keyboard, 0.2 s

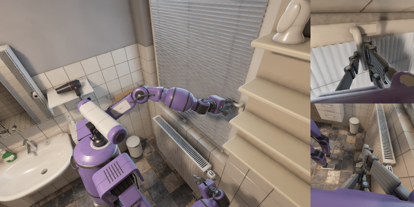R 163 1116 484, -35 64 68, 89 0 45, 0. L 393 664 754, 81 35 47, -23 93 -29, 17. Camera 2064, -7 64 77, 99 11 0

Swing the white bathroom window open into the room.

L> r6 i5 j3 x17
